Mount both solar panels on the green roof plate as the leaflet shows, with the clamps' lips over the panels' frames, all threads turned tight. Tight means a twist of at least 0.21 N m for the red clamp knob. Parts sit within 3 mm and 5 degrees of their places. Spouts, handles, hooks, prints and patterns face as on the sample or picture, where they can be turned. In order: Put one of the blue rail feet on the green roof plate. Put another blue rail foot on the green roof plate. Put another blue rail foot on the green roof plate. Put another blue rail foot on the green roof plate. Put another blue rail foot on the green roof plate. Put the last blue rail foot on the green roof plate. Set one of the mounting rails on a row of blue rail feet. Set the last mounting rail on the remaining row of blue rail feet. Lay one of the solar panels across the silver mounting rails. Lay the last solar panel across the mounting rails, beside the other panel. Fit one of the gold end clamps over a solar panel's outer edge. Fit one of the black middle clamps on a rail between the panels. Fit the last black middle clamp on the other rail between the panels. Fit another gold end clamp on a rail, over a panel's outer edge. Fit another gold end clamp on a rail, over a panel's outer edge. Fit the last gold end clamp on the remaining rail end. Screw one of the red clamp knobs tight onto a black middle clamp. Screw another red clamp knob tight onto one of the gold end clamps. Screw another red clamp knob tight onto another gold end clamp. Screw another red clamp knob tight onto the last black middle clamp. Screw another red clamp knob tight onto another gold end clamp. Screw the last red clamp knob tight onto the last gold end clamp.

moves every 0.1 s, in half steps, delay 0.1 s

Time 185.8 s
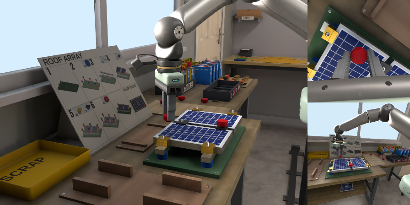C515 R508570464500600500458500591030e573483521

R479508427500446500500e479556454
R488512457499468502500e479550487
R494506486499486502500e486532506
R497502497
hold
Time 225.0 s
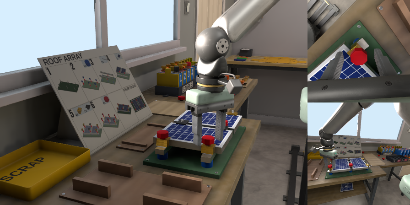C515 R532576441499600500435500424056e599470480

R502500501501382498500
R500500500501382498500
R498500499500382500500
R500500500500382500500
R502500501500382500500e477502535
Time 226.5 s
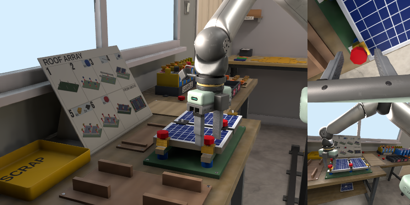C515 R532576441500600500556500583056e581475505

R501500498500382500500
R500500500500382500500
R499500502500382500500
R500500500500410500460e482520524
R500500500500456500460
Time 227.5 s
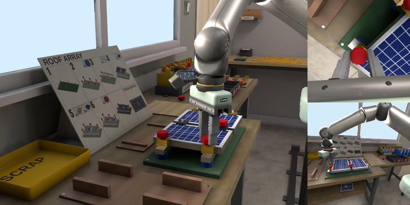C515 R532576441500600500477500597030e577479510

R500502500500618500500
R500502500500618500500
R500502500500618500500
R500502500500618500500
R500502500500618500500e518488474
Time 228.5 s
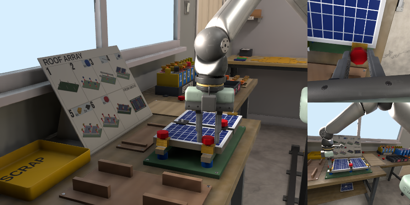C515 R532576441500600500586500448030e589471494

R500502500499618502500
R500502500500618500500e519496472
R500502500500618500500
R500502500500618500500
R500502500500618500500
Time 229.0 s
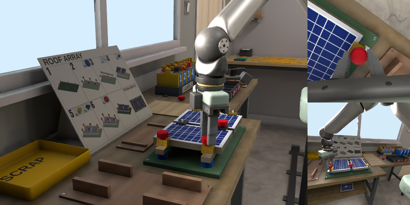C515 R532576441500600500502500400030e595469486

R500502500500618500500
R500502500500618500500
R500502500500618500500e516504474
R500502500500618500500
R500502500500618500500
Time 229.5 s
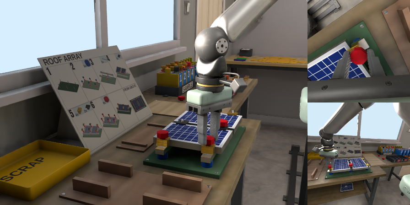C515 R532576441500600500411500455030e600470478

R500502500500620500500
R500502500500620500500
R500502500500618500500
R500502500500618500500
R500502500500618500500
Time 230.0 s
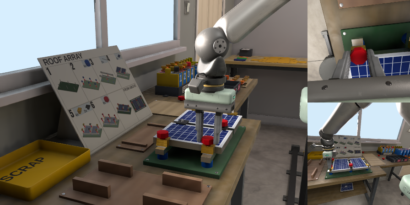C515 R532576441500600500421500561030e606473469

R500502500500590500500
R500502500500544500500
hold
hold
R500502500500500500510
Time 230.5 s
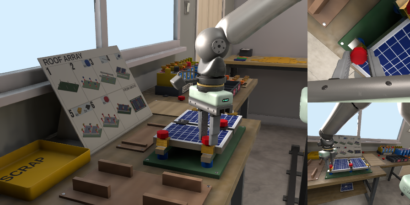C515 R532576441499600500453500588030e609475466

R500502500500500500508
hold
hold
R500500500500490500518
R500500500500450500500
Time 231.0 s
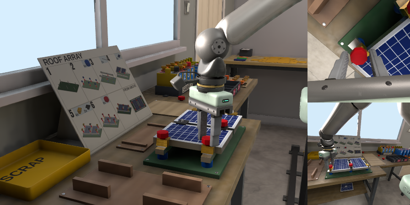C515 R532577441499600500451500587049e608475466

R500498500500406500500e480486530
R500498500501386498500
R500500500500382500500
R500500500500380500500
R500500500500382500500
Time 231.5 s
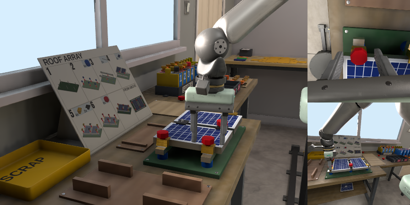C515 R532576441500600500400500503056e603471474

R500500500500382500500
R500500500500382500500
R500500500500382500500
R500500500500382500500e475496534
R500500500500382500500
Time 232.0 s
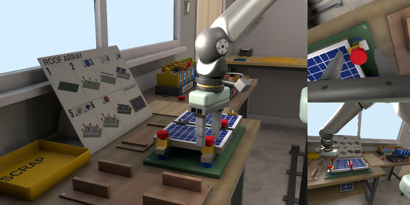C515 R532576441500600500454500411056e597470482

R499500502500382500500
R500500500500382500500
R500500500500382500500
R500500500502382501500
R500502500502382501500
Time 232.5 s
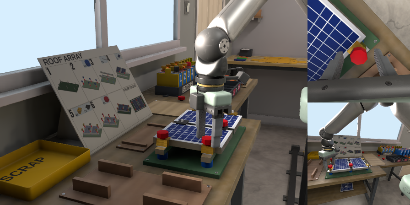C515 R532576441499600500560500420056e592470490

R500502500501382498500
R500500500501382498500e474510536
R500498500500382500500
R500500500500384500500
R500502500500382500500
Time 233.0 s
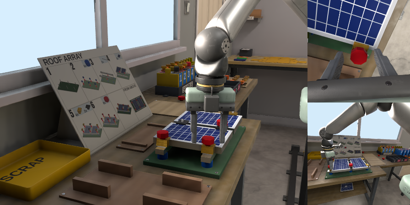C515 R532576441500600500598500519056e585472499

R500500500500382500500
R500500500500382500500
R500500500500382500500
R500500500500382500500
R500500500500382500500e475522532
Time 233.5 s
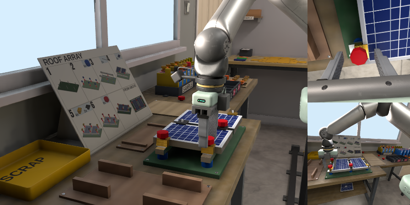C515 R532576441500600500525500597056e580476506

R500502500500382500500
R499500502500390500460
R502500501500432500460
R500500500500476500460
R500502500500498500469
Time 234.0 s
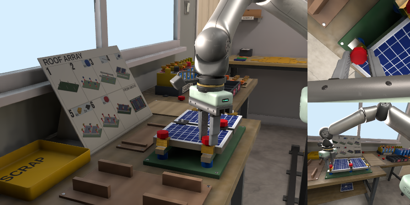C515 R532576441500600500452500588030e576480511

R500502500500510500500
R500502500500550500500
R500502500500594500500
R500502500500614500500
R500502500500618500500
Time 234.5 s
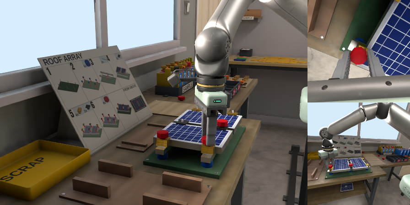C515 R532576441500600500520500598030e579477507

R500502500500618500500e518486476
R500502500500620500500
R500502500500620500500
R500502500500618500500
R500502500500618500500
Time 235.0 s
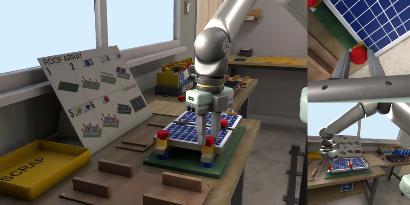C515 R532576441500600500594500534030e584473500

R500502500500618500500
R500502500500618500500
R500502500500618500500
R500502500500618500500e519494472
R500502500502618501500
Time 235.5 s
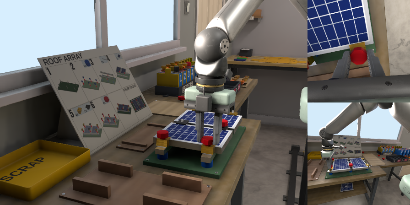C515 R532576441500600500572500430030e590470492

R500502500500618500500
R500502500500618500500
R500502500500618500500
R500502500500618500500
R500502500500618500500e517502472
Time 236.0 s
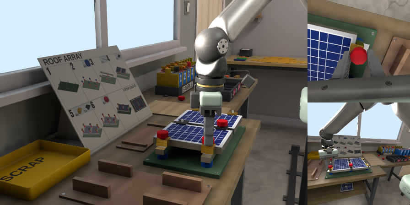C515 R532576441500600500469500405030e597470483

R500502500500618500500
R500502500500618500500
R500502500500618500500
R500502500500620500500
R500502500500620500500
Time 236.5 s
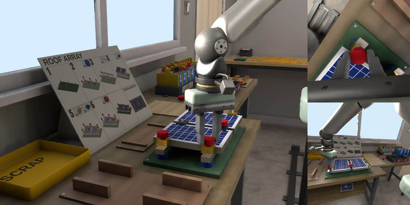C515 R532576441500600500401500487030e602471475

R500502500500618500500
R500502500500616500500e516512474
R500502500500618500500
R500502500500610500500
R500502500501568498500
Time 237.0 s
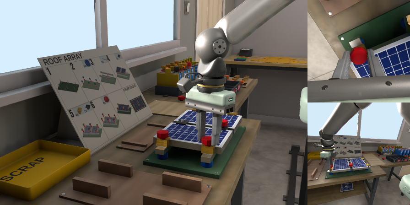C515 R532577441499600500444500583030e608474467

R500502500501524498500
R500500500500504500500
hold
R500500500500500500510
R500500500500500500508
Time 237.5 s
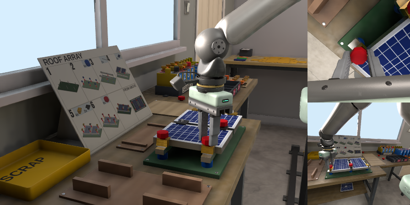C515 R532577441500600500453500588040e608475466

hold
hold
R500500500500492500518
R500500500500450500500
R500500500500404500500
R500500500500384500500
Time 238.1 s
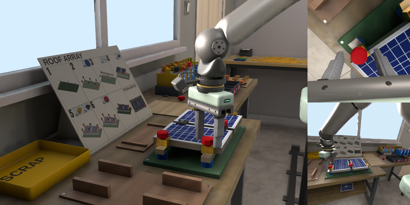C515 R532577441500600500432500573056e606474469

R500502500500382500500
R498500499500382500500
R500500500500382500500
R500500500500382500500
R500500500500382500500e476492537
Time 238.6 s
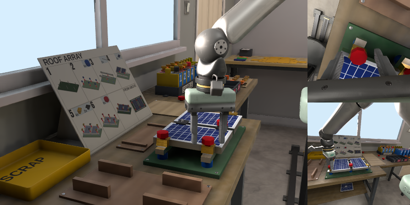C515 R532577441500600500405500470056e601471477

R500500500500382500500
R499500502500382500500
R500500500501382498500
R500500500501384498500
R500500500500382500500
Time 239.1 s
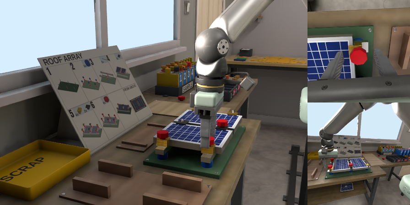C515 R532577441500600500485500401056e595470486

R500500500500382500500
R500500500500382500500
R500500500500382500500
R502500501500382500500e475506534
R500502500500382500500
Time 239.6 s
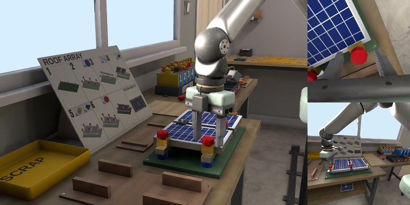C515 R532577441500600500589500454056e589471494

R500500500500382500500
R500500500500382500500
R500500500500382500500
R500500500500382500500
R500500500500384500500
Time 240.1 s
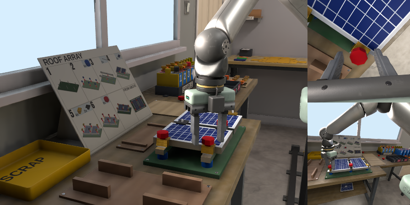C515 R532577441500600500586500550056e583474502

R500502500500382500500e475520532
R500500500500382500500
R500500500500382500500
R500500500500382500500
R500500500500390500460
